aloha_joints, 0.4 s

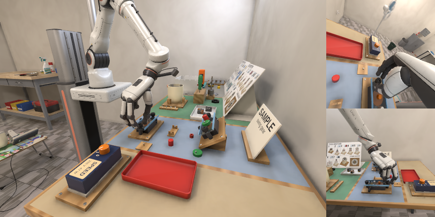R joints 20 30 109 -62 68 112, 488 -296 71, 0 0 -100, -52 -86 0, 26, tips 21 44 176, 34 90 178, 9 91 178, -14 60 82, -32 58 75. Torso joints 559. Base. Camera 775 -805 340, -31 89 -34, 95 32 -3
[0.345, 0.519, 1.907, -1.090, 1.195, 1.954, 0.19, 0.021, 0.044, 0.176, 0.034, 0.090, 0.178, 0.009, 0.091, 0.178, -0.014, 0.060, 0.082, -0.032, 0.058, 0.075, 0.559, 0.000, 0.000, 0.000]

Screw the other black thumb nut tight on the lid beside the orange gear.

[0.436, 0.323, 2.241, -1.510, 0.564, 1.935, 0.12, 0.022, 0.043, 0.177, 0.033, 0.082, 0.178, 0.009, 0.083, 0.178, -0.014, 0.057, 0.094, -0.030, 0.055, 0.085, 0.559, 0.000, 0.000, 0.000]
